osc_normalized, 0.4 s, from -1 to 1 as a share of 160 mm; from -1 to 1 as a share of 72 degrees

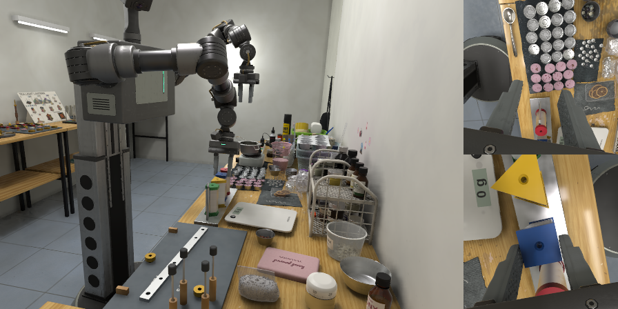R 422 8 117, 3 -26 -97, -99 -12 0, 40. L 399 351 370, 0 0 -100, 98 -18 0, 40. Base. Camera 803 -1037 461, -31 92 -24, 95 32 4

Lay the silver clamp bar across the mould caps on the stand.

[-0.007, -0.002, 0.071, 0.000, 0.000, 0.000, 0.11, 0.000, 0.000, 0.000, 0.000, 0.000, 0.000, 0.28, 0.000, 0.000, 0.000]
